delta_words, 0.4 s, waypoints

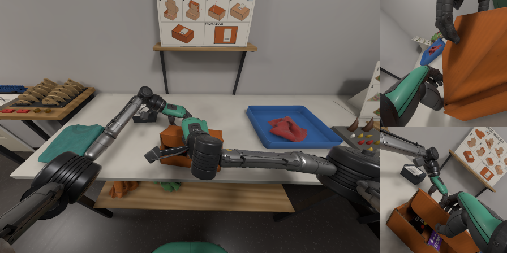R -9 340 300, -6 92 38, -11 -39 92, 42, tips 15 19 124, 21 76 126, 5 75 125, -13 72 122, -28 73 109. L -32 418 430, 26 97 -1, -97 26 3, 36, tips 15 -21 124, 21 -73 126, 4 -72 126, -12 -73 122, -28 -75 110. Base. Head 0 35. Camera 472, 0 69 73, 100 0 0

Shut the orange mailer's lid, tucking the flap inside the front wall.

R left 2 down 18 near 6 tipaway 8 cw 6 tipleft 1 open 1t501500500i500501500m500501500r500500500l500501500 L right 0 ccw 1 tipright 1 open 1t502501500i500500500m500500499r500500500l500500500 B500500500 E500500
